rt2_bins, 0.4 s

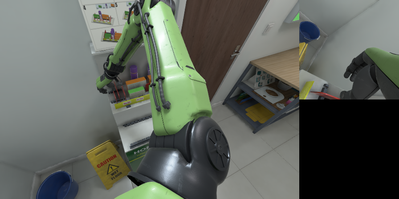R 547 -422 1124, 13 -35 -93, 79 61 -12, 29, tips 15 24 124, 24 67 125, 6 68 126, -10 40 66. Base. Head -62 48. Camera 87 -70 1627, 32 -59 -74, -88 -47 0

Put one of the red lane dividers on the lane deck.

0 144 100 150 112 127 159 212 128 135 126 128 123 127 128 123 126 128 128 127 128 128 128 128 128
